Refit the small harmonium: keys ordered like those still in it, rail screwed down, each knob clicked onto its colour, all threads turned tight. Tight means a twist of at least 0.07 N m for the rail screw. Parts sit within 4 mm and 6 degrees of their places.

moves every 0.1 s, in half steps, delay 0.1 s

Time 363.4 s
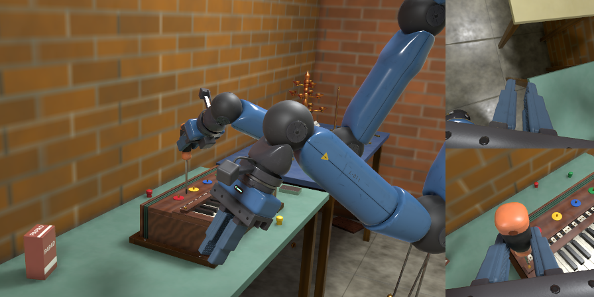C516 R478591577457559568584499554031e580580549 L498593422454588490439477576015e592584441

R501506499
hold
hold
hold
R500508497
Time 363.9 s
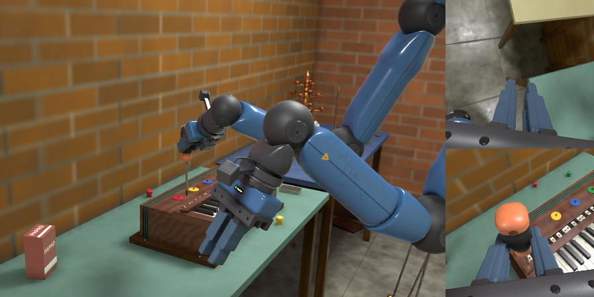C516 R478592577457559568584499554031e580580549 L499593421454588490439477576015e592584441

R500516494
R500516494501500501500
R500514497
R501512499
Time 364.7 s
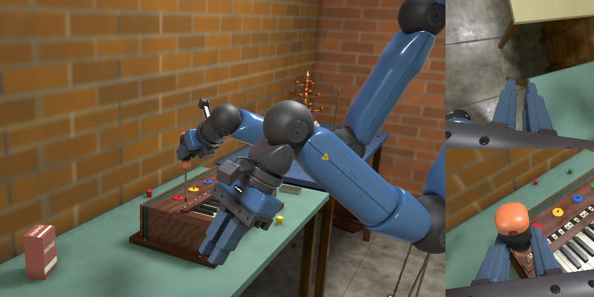C516 R478597576456559568584499554031e581580549 L499593421454588490439477576015e592584441

hold
hold
R500500500500514500500
R500500500500528500500
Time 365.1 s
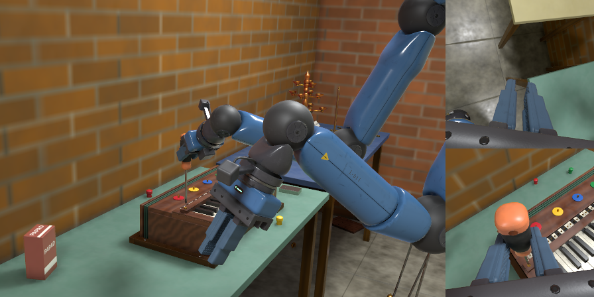C516 R478598576457559569585499553031e581581549 L499593421454588490439477576015e592584441

R500498500500534500500
R501500499500534500500
R501500499499532501500
R503498500499532501500
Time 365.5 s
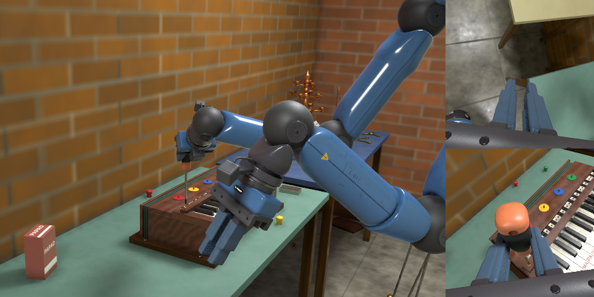C516 R478598576476559577595500530031e572575546 L498593421454588490439477576015e592584441

R503498500499532499500
R500498500500532500500
R500498500500534500500
R501500501500534500500
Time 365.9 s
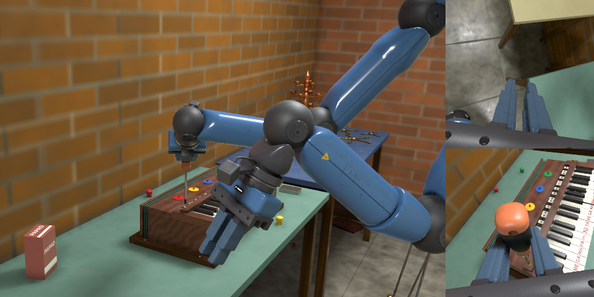C516 R479598576496559581600500505031e561567544 L499593421454588490439477576015e592584441

R501500501500532500500
R501498499497530500500
R501498499497518500500
R503498500500506500500
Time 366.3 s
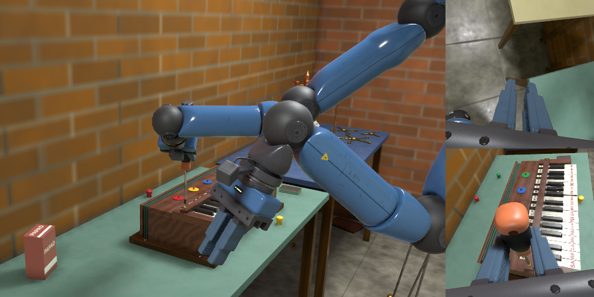C516 R479598576515559579598500481031e549554543 L498593421454588490439477576015e592584441

hold
hold
R499498499500484500500
R497494500500470500500
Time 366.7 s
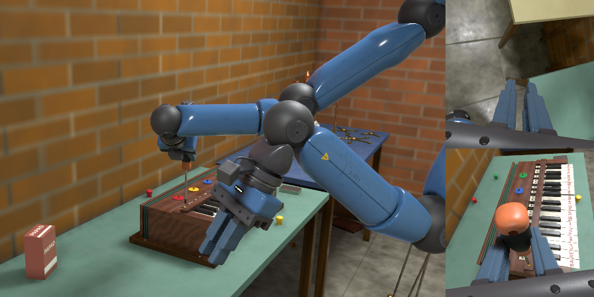C516 R479598576515559579598500482031e548552543 L499593421454588490439477576015e592584441

R503486500500478500500
R504478501
R503476506
R503476508
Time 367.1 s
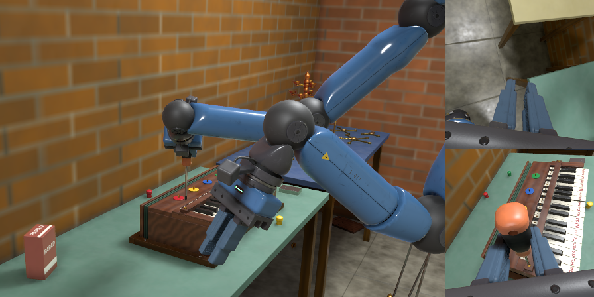C516 R479595576504559580600500495031e555561543 L499592421454588490439477576015e592584441

R503486506
hold
R501498501
hold
hold
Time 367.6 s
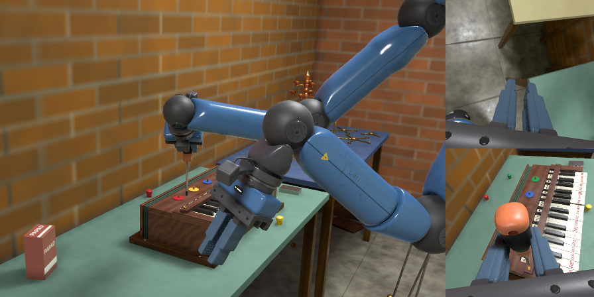C516 R479592577505559580600500494031e556562544 L498593421454588490439477576015e592584441

hold
R500494500
R500490500500498500500
R500488500500492500500
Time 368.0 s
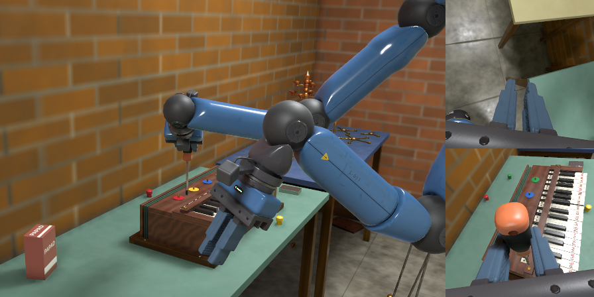C516 R479592577504559580600500495031e556562544 L498593421454588490439477576015e592584441

R500492500501484499500
R499496501503476500500
R499498501501470501500
R500502500500468500500
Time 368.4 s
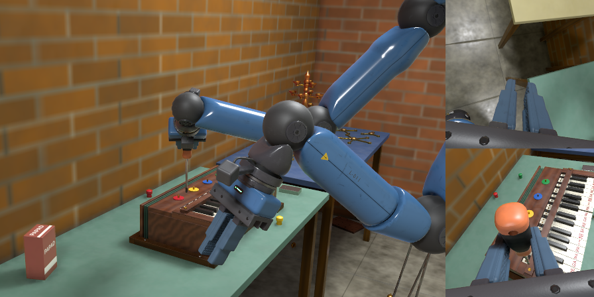C516 R479590577493559581600500509031e560566544 L498593421454588490439477576015e592584441

R500502500500468500500
R499502501500468500500
R499502501500468500500
R499504499500468500500
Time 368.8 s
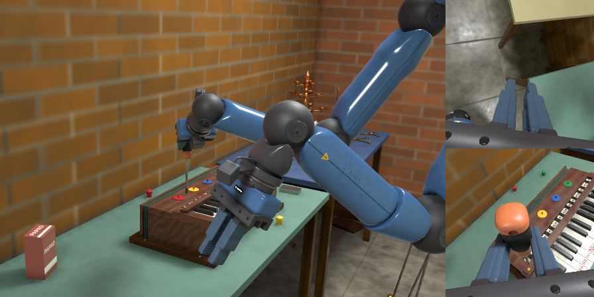C516 R479591578473559576594500534031e570574546 L499593421454588490439477576015e592584441

R499504499501472501500
R500504500501478501500
R500504500501484499500
R500500500501492499500
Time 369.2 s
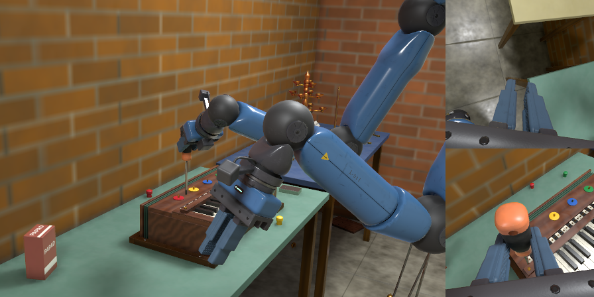C516 R478592577458559569586500552031e578579549 L499593421454588490439477576015e592584441

hold
hold
R500500500499500501500
hold
R503504497
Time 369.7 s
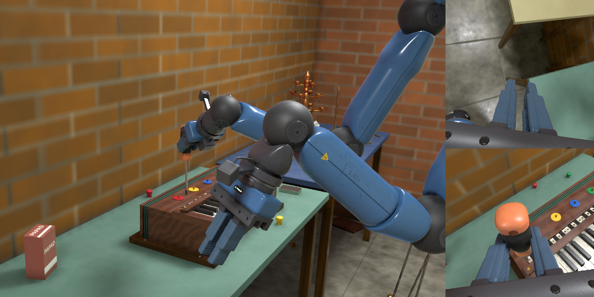C516 R478592577457559568584500554031e580580549 L498593421454588490439477576015e592584441

R501512490500498500500
R501518490
R500516494499500499500
R499512499
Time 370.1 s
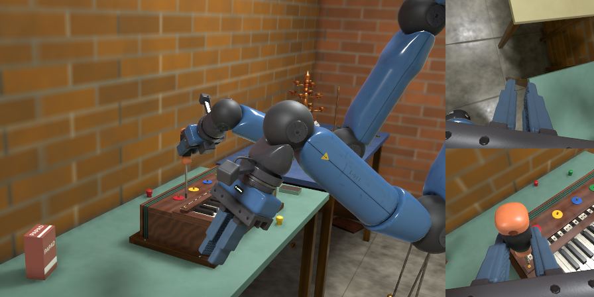C516 R478595576456559568584500555031e581580549 L499593421454588490439477576015e592584441

R500508500
R501508501
R501508501
R501506501
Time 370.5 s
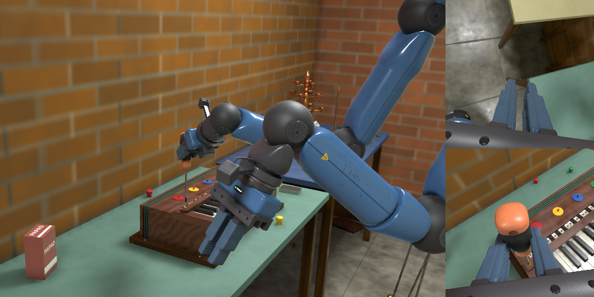C516 R478597576456559568584500554031e581580549 L498593421454588490439477576015e592584441

hold
R501500499
hold
hold
R501500501500514500500
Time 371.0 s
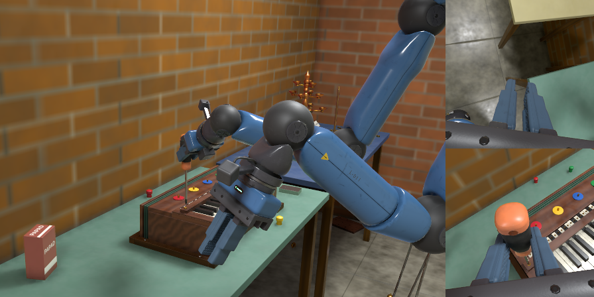C516 R478598576457559568584500554031e581580549 L498593421454588490439477576015e592584441

R501500501500528500500
R499498499500532500500
R499500499500532500500
R501500499500534500500
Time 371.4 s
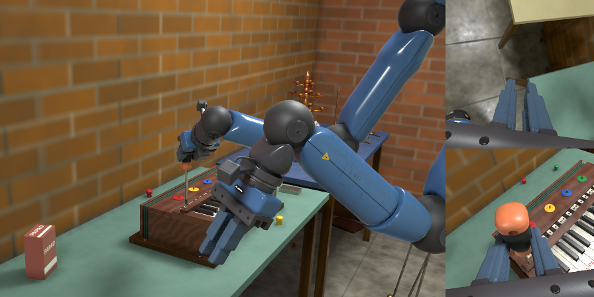C516 R478598576468559574592500539031e575577547 L499592422454588490439477576015e592584441

R503498500500534500500
R501498501500532500500
R501498501500532500500
R503498500499534501500
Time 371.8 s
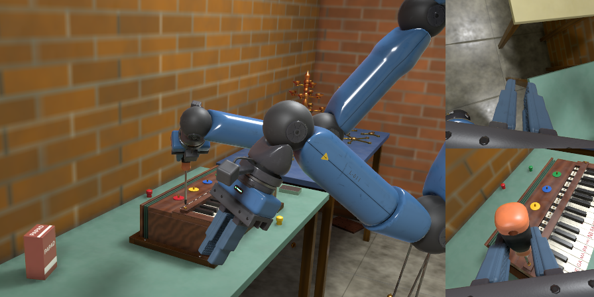C516 R479598576488559580599499515031e564569544 L498593421454588490439477576015e592584441

R501498499499534501500
R500500500499532499500
R501500499499530499500
R501498499500518500500
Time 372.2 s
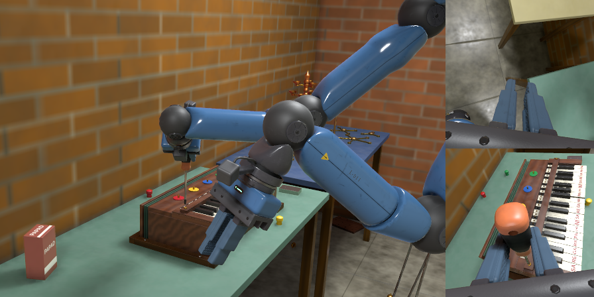C516 R479598576509559580599499489031e552558543 L498593421454588490439477576015e592584441

hold
hold
hold
hold
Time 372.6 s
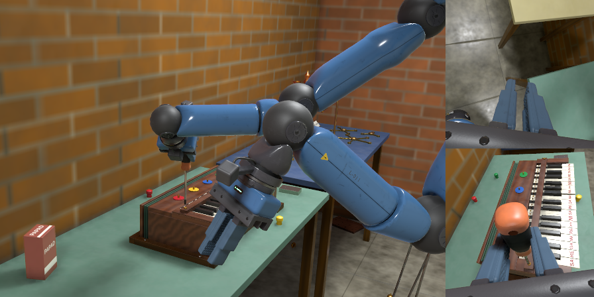C516 R479598576516559579598499481031e548553543 L498593421454588490439477576015e592584441

hold
R499496501500484500500
R500492500500472500500
R503488500500480500500
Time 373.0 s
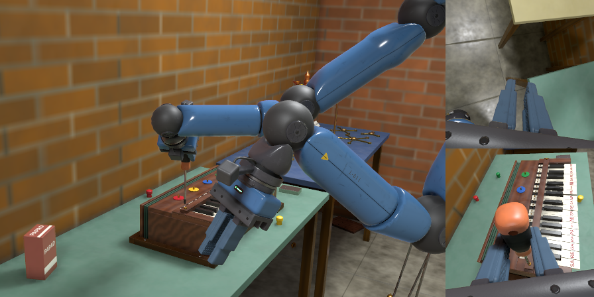C516 R478598576512560580599499486031e550556543 L498593421454588490439477576015e592584441

R504480501
R504476504
R503476508
R502486507
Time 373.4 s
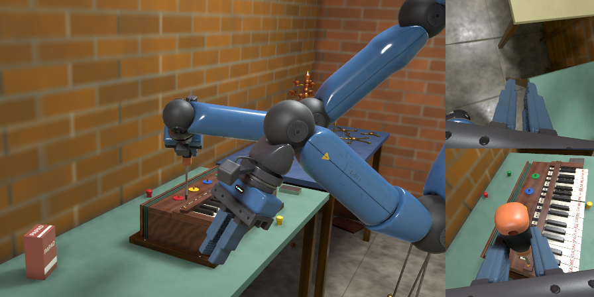C516 R479594576504560580600500495031e555561544 L499592421454588490439477576015e592584441

hold
R501498501
hold
hold
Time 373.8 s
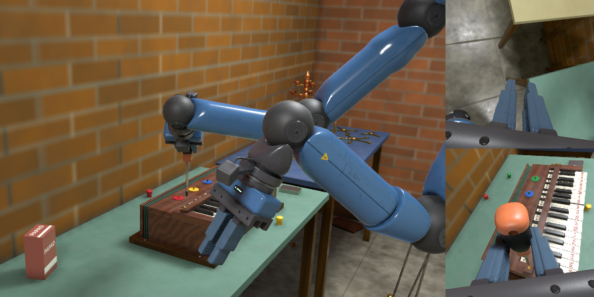C516 R479593577505560580600499495031e556562544 L498593421454588490439477576015e592584441

hold
R500494500
R500488500499502504500
R500488500496506510500
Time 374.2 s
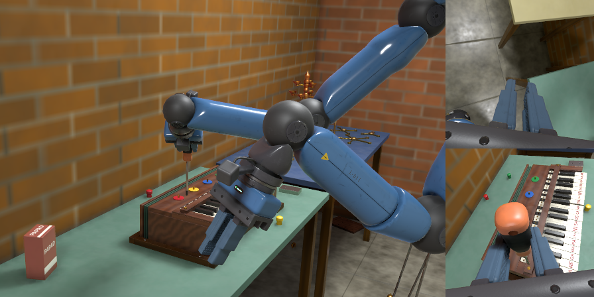C516 R479592577505560580600500494031e556562544 L498593421454588490439477576015e592584441

R501492499490512516500
R501496499486516520500
R501500501485518521500
R501502501490512513500
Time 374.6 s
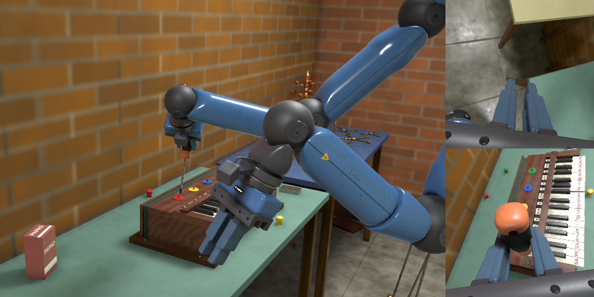C516 R479590577504566575598512484031e556562545 L499593421454588490439477576015e592584441

R500502500496504504500
hold
hold
R501500499493510510500
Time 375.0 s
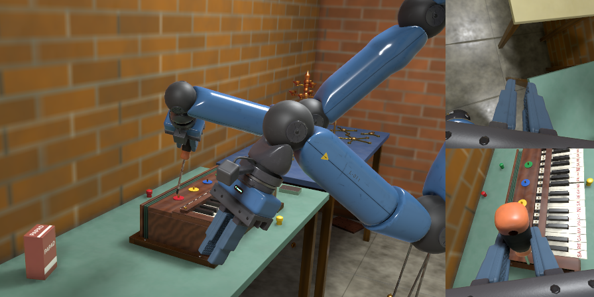C516 R479591577504569572597515480031e556562546 L498593421454588490439477576015e592584441

R501502499485520521500
R500502500483522523500
R500502500482524521500
R499502499480524520500
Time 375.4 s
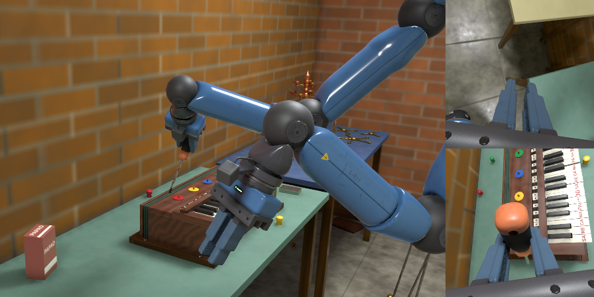C516 R479592577503577564590526465031e556562548 L499593421454588490439477576015e592584441

R499502499480524520500
R501502499480526520500
R501502499482526519500
R500502500483526517500
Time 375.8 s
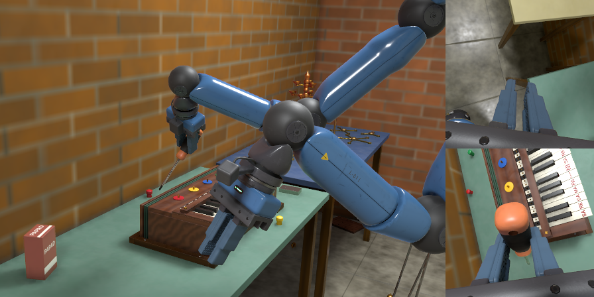C516 R479592577501586551576532444031e556563551 L498593421454588490439477576015e592584441

R500502497482528516500
R500502497480528514500
R499502499480528514500
R499502499480528514500
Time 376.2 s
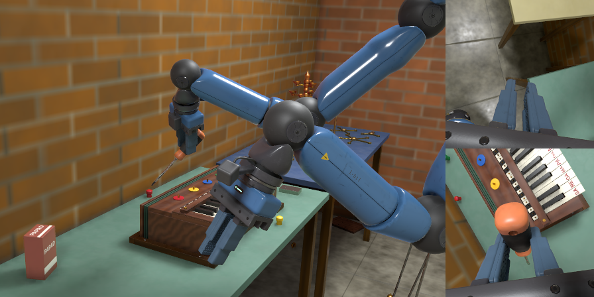C516 R479593576500592539558531425031e555562554 L498593421454588490439477576015e592584441

R501500499480530514500
R500500497480530512500
R500500497480530509500
R499500499480530509500
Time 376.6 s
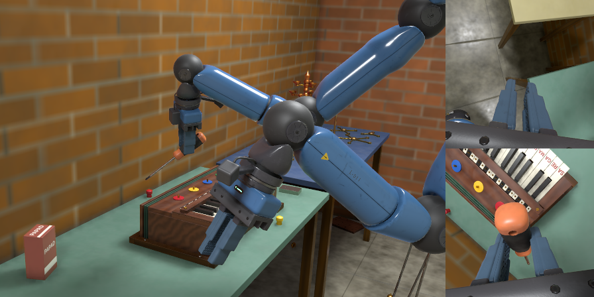C516 R479593576498597525535524410031e555563558 L499593421454588490439477576015e592584441

R499502499480530509500
R500500497479530507500
R500500497479530507500
R500500500480530506500
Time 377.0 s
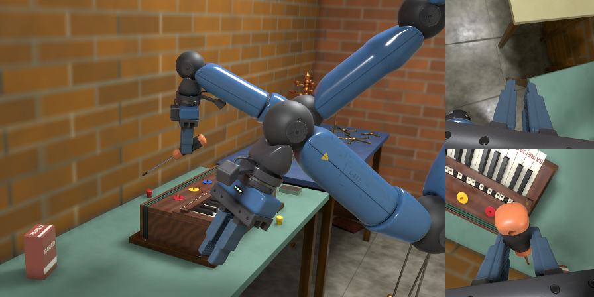C516 R478594575496599510512510401031e556562561 L498593421454588490439477576015e592584441

R501500499480530503500
R500500497479530502500
R500500497479530499500
R500498497479530496500
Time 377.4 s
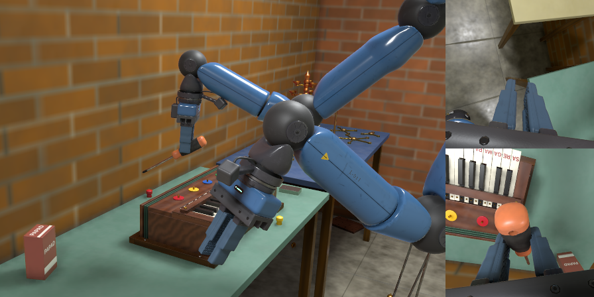C516 R478594575495600495488494401031e556563565 L499593421454588490439477576015e592584441

R500498497479530496500
R500498500479530496500
R500498497480530495500
R500498497480530492500
